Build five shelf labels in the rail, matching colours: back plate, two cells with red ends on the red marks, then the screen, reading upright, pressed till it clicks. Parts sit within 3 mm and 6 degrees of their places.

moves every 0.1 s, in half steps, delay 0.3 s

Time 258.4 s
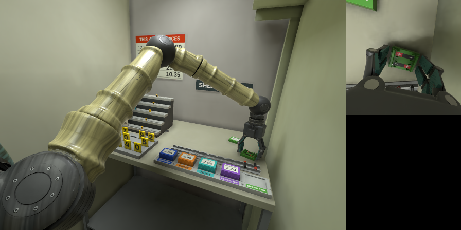C518 R595600418500600499572499430066e486492409

R498478498500500500490
R495460493500498500500
R491444481500496500500
R484440458500492500500e478460477
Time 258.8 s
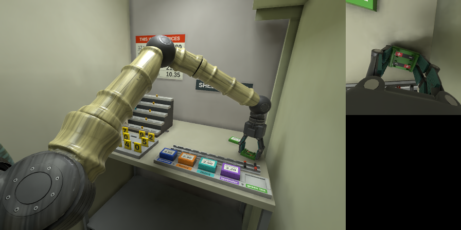C518 R596598418500600499572499430065e486492410

R476448431500486500500e476452471
R469464413500480500500e478446463
R466482404500480500500e484446460
R465494400498480500500e488452459
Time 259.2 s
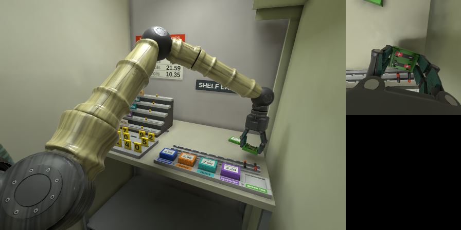C518 R593587409501600500576499435065e481483405

R463498400498478500500e492454457
R466502404498478500500e496458456
R469506410498482500500e500462460
R473514423498484500500e507472467
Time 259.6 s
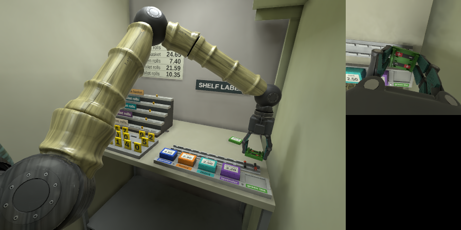C518 R585585389501600500585499448065e478472395

R480524442498488500500
R486526462498492500500
R493520479
R497512490500498500500
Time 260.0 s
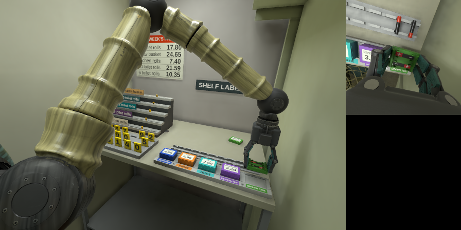C518 R579589371501600500591499459065e479465387

R497506496
hold
hold
hold
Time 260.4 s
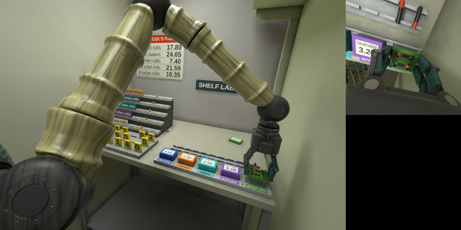C518 R579591369501600500592499460065e481464385

hold
R498508500
R498518500
R498522498
R500520498
R498518498
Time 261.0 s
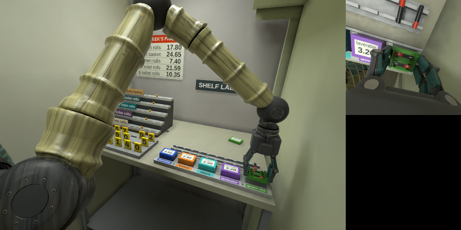C518 R578593369500600500592499460065e483465385

R498518500e509510507
R500518500
R500522500
hold
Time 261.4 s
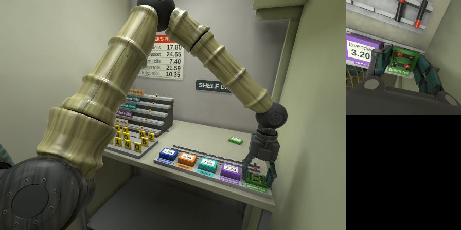C518 R578597369501600500592499460065e484466386

hold
R500510500
R500502500500500500510
R500500500500498500506
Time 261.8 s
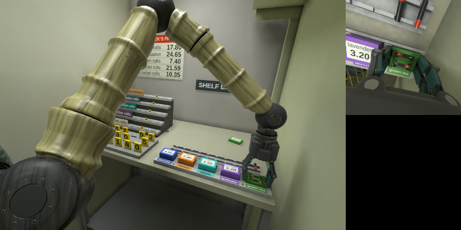C518 R578597369501600500592499460065e485466386

hold
R498496498500500500500
R498496498
R500484500
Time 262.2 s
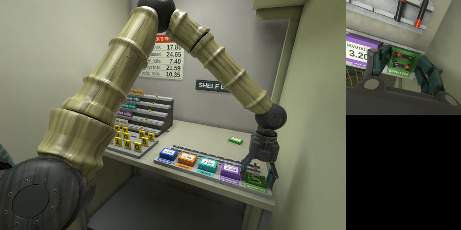C518 R578598369501600499592499461071e485466386

R503468504
R509456523508500497500e482488490
R521454549515500494500
R535466574521500491500
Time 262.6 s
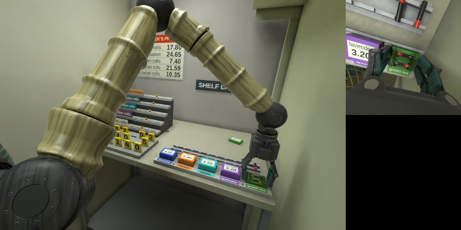C518 R579594370501600499592499461071e483465385

R541484585525500490460
R537504575523500491460e530490471
R527514559519500491460e530498482
R516518538513502494474e526500484
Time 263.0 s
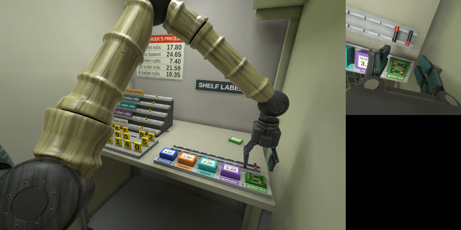C518 R585587384506599513592499460068e483461380

R507516519e521500489
R503510506e511500492
Re505498495
hold
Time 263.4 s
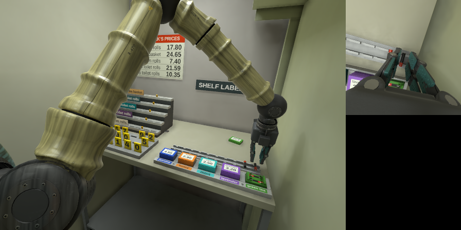C518 R590591393510597522591500460022e489461377

hold
hold
R500500500
hold
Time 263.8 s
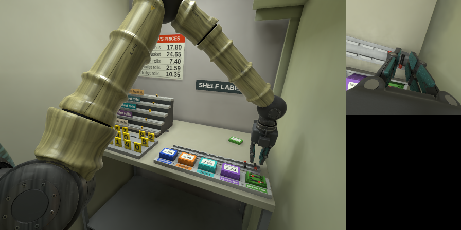C518 R590591393510597523591500460022e489461377

hold
R500514502
R503528506e519512503
R503530504e519512503
R500522502e512508502
R498508498e506502501
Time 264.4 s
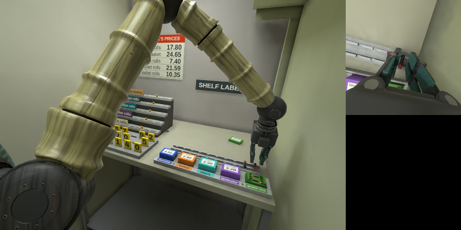C518 R590593393510597523592500460022e491462377

R498500498e502500500
Re500500498
hold
hold
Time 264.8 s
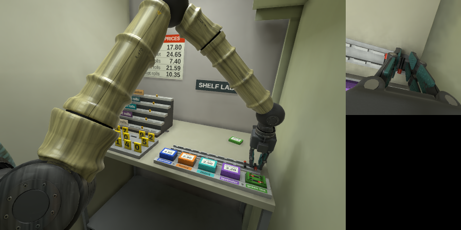C518 R590597394510597523591500460022e493463377

R498498498502500500478
R498498498
hold
hold
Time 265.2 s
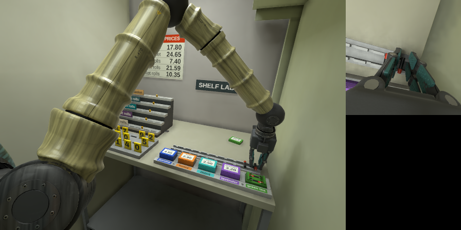C518 R590597394510597523591500460022e493463377

R500498500
R500484500
R498470498e479494509
R495462495500508500500e468494515
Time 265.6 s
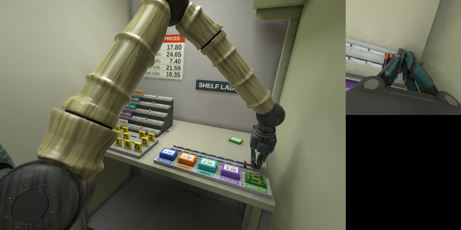C518 R590597394510597523591500460009e493463376

R495460491500518500500e462494518
R494466487500528500500e459500522
R493472483500534500500
R493480481498538500500
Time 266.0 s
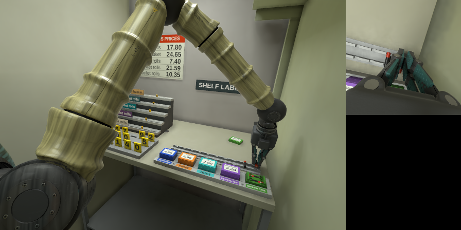C518 R590591393512597523590500456009e488462379

R493486481498538498500
R493494481500536498500
R493498481500536500500e471520537
R493498481500538500500e472526542
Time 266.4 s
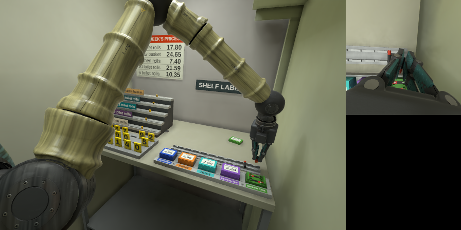C518 R589586389517597519576500434009e479463385

R493500481500538500500e471526540
R493498481500538500500e473528538
R493498481500536500500e475530538
R491498481500536500500e475532540
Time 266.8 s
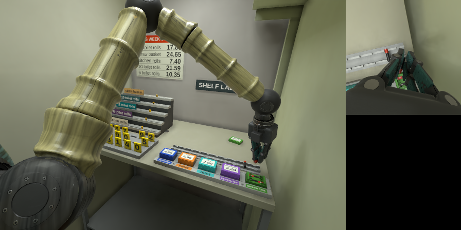C518 R588586385522597514554499416009e473468393

R491500481500538500500
R493500481500538500500
R493500481498536500500
R493498479498536500500
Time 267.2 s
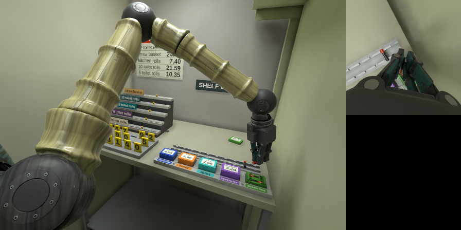C518 R586586381525597506526500403009e467474401

R493498481500538500500e483540537
R493498481500538500500e485542537
R491502481500536500500e488540532
R493506481500534500500e492538529
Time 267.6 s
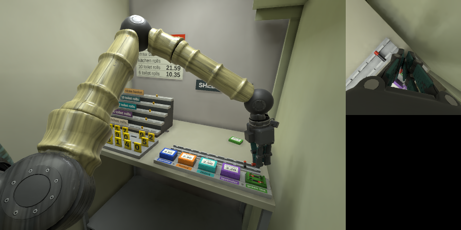C518 R585586377526597499502499400009e464482408

R493512481500532500500e498538527
R494516485500528500500e501534522
R494518489500522500500e503528518
R497514492500514500500
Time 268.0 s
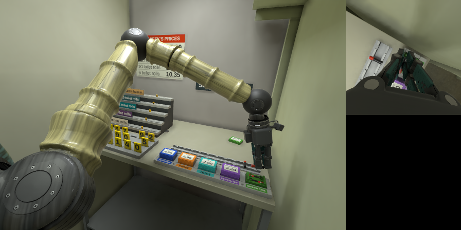C518 R583587373525597493475499403009e462490415

R497510494500510500500
hold
hold
hold
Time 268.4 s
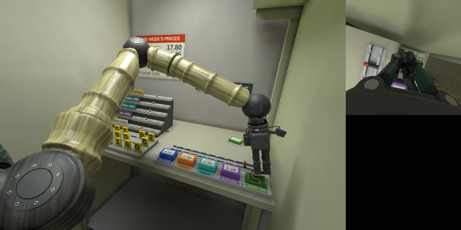C518 R583590371524597489460499408009e463495418

R500500498
hold
hold
hold
R498506500
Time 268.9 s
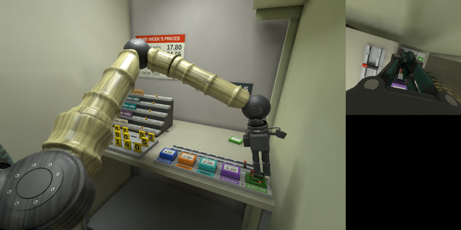C518 R583591371524597489460499408009e463495418

R500514500
R500518500
R500518500
R500518500
R500518500
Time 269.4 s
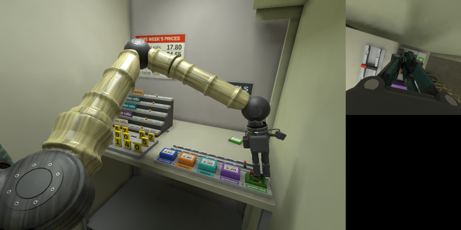C518 R583593371524597489460499408009e464495418

R500518500
hold
hold
R500508500e497510507
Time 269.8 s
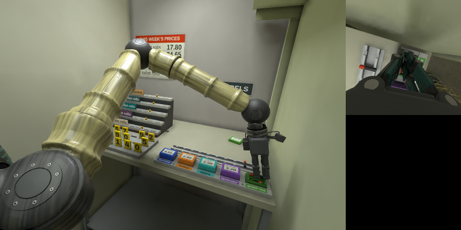C518 R583594371524597489460500408009e465495418

R500502500500500498510
R500500500500500498505
R500498498
R500486498
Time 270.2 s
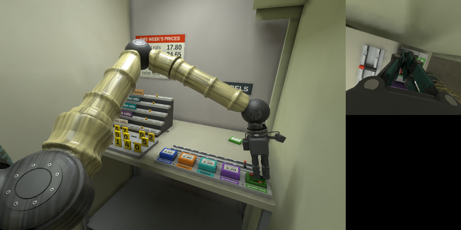C518 R583594371524596489460500408020e464496418

R498472500500498500500
R497468505500490500500
R497470508500482500500
R498480516500472500500e491472483
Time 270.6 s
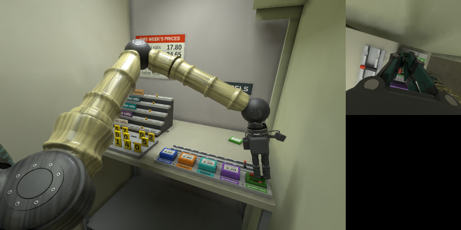C518 R583591371524596489461500408014e463495417

R499488520500466500508
R499492522500464500500
R499494520500462500500
R497496521500462500500
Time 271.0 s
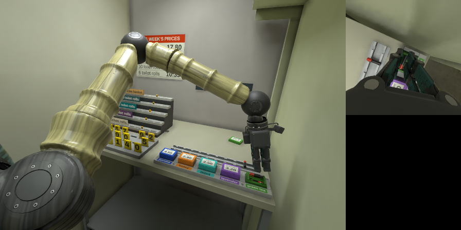C518 R582587374526596494479500402015e461488414

R497498521500462500500e504466471
R497500523500464500500e506468473
R499500522500464500500e510466468
R497498521500462500500e513464466
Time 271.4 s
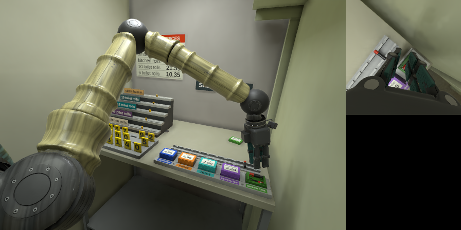C518 R582586379526597501507499400022e462480407

R497498521500462500500
R497498521500464500500
R497500521500464500500
R497500521500462500500
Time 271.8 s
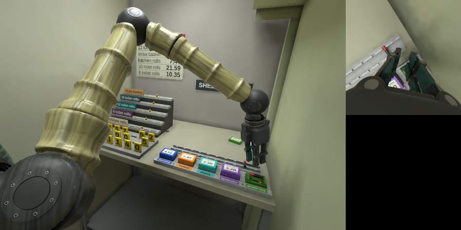C518 R582586384525597508534499406022e465472400

R497498521500462500500e521474465
R497498523500464500500e521478467
R497500523500464500500e523478466
R497500521502462500500e525478466
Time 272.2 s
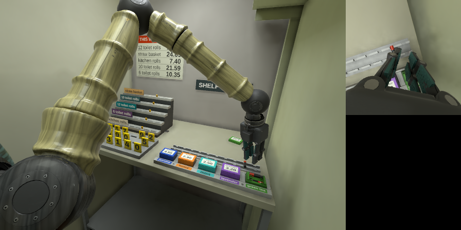C518 R581586389521597515561499421022e469466392

R497500521502462502500e527480466
R497504521500464502500
R499512518500468500500
R498516516500474500500
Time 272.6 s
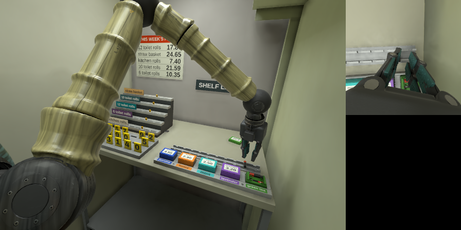C518 R581587394515597520581500441022e474461385

R498518512500478500500
R499514506500484500500
R499508504500492500500
R498504502
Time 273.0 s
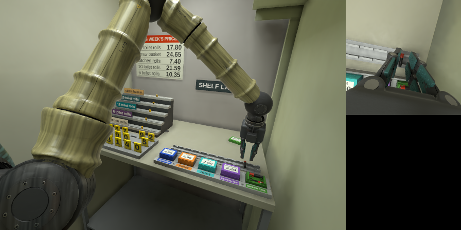C518 R581590397511597522590499456022e480460380

hold
hold
hold
hold
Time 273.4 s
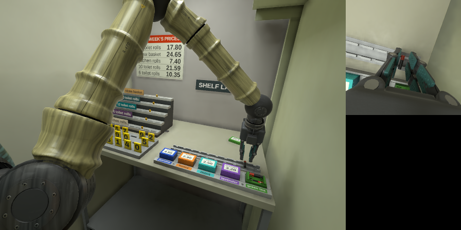C518 R581591397511597523592499460022e482460379

R500514500
R500528502e519510503
R502530502e519510503
R500520502e512506502
R498508500e508502499
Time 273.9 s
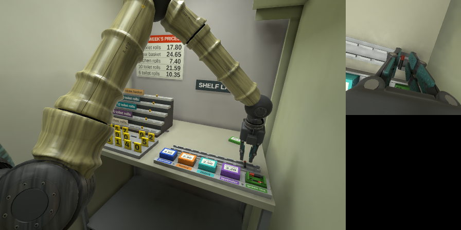C518 R581594397510597523591500460022e484461379

R498502498e504500499
Re502500500
hold
R498498500500498500478
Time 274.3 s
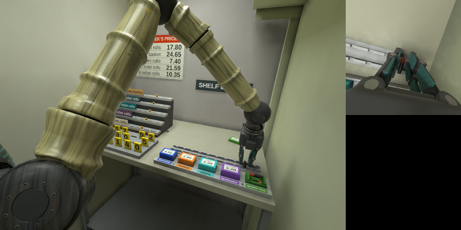C518 R581597398511597523591499460022e486461379

hold
hold
R500500498
R500498498
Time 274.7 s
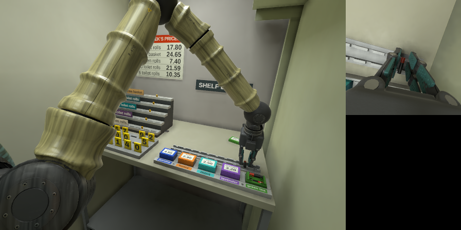C518 R581597398510597523592500460011e486461379

R500484498
R500470498500502500500e478494503
R497462494500510500500e467494509
R498460488500518498500e461496512
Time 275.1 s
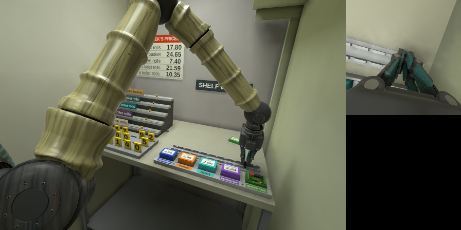C518 R581596398510597523592500460009e485461379

R499466480500528500500e460500518
R498472474500534500500e459506526
R498480472500536500500e464510529
R498486474500538500500e466514531
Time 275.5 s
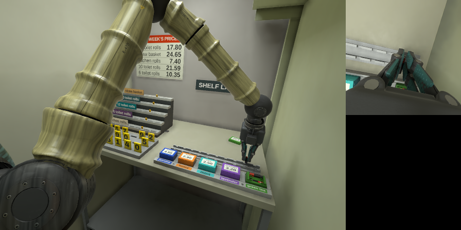C518 R581589396513597522588499452009e478460381

R498494472500538500500e470518533
R498498472500538500500e475522534
R500498472500538498500e477522534
R498500472500536498500e479524533
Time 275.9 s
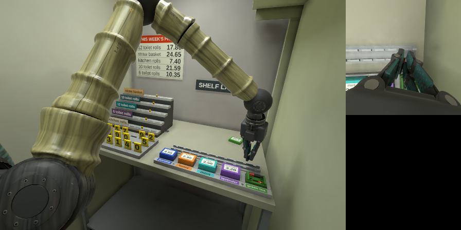C518 R581586390518597518571500430009e471463388

R498500472500536500500e481528535
R498500472500538500500
R498498474500538500500
R498498474498538500500
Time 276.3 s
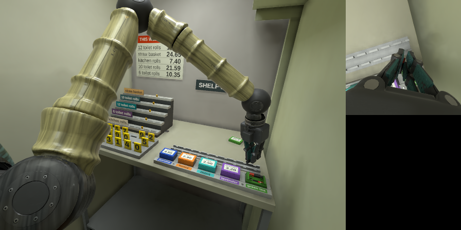C518 R581586383523597512546500411009e466468395

R498498472498536500500
R498500472500536500500e489536536
R498500472500538500500e491538536
R498500472500538500500e493538533
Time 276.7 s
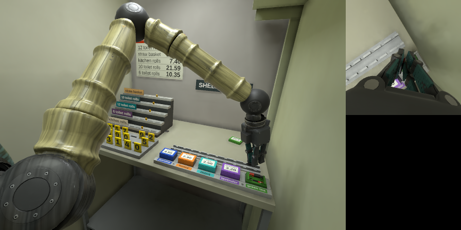C518 R581586378525597505522499403009e463474402

R498500472500536500500e495538533
R498500472500536500500
R498504474500536500500
R499512476500534500500
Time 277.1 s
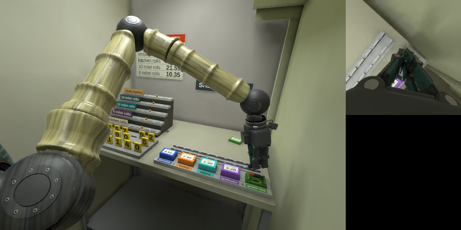C518 R580586371526597497491500400009e461482409

R499518478500528500500
R497520482498522500500e507532519
R498514488500514500500e504526516
R499508494500508498500e501516510
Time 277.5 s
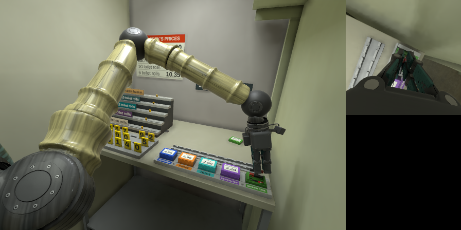C518 R580588367525597492469500405009e462489414

hold
R498502498
hold
hold
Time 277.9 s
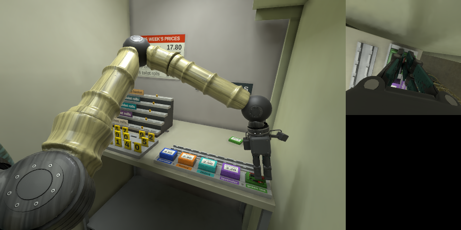C518 R580591365524596489460500408009e463493416

hold
R498506500
R498514500
R498518500
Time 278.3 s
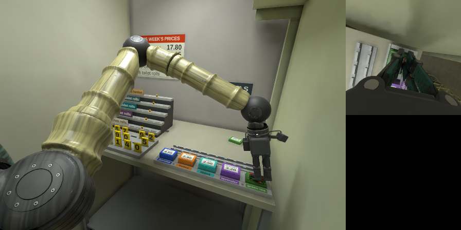C518 R580591365524596489460499408009e463493416

R500518500
R500516498
R500518498
hold
